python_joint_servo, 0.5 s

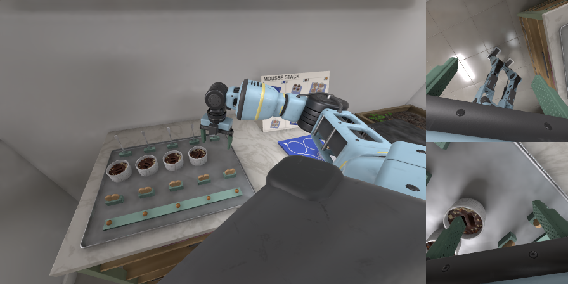R joints 97 59 -76 97 83 -92 97, 503 -363 110, 0 0 -100, -87 -49 0, 101. L joints 144 74 -86 129 121 -111 91, 303 332 335, -1 0 -100, 49 -87 -1, 110. Torso joints 454. Base. Head -39 42. Camera 149 -53 536, 57 -47 -67, -64 -77 0
right.servo_j([1.685, 1.029, -1.335, 1.686, 1.448, -1.612, 1.700])
right.gripper.move(0.101)
left.servo_j([2.515, 1.298, -1.507, 2.251, 2.120, -1.945, 1.580])
left.gripper.move(0.110)
torso.move(0.454)
base.move(0.000, 0.000, 0.000)
head.move(-0.689, 0.733)

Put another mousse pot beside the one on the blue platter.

right.servo_j([1.675, 0.794, -1.385, 1.486, 1.389, -1.556, 1.809])
left.servo_j([2.514, 1.298, -1.508, 2.253, 2.120, -1.944, 1.581])
